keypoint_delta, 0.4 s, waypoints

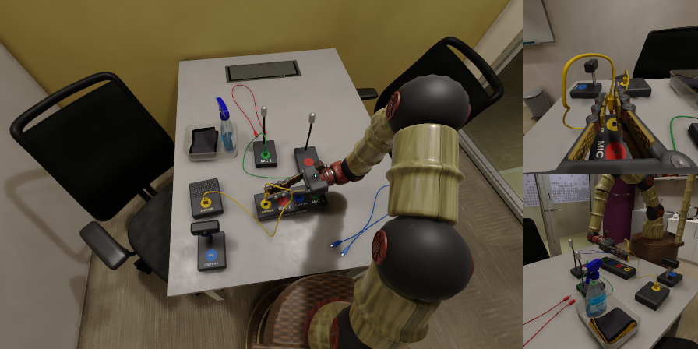R 32 733 377, -95 20 -22, -22 2 97, 13. Base. Head 3 58. Camera 855, 0 85 52, 100 0 0

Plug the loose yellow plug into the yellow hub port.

R498517500497502512503502488 B501500500 E499500
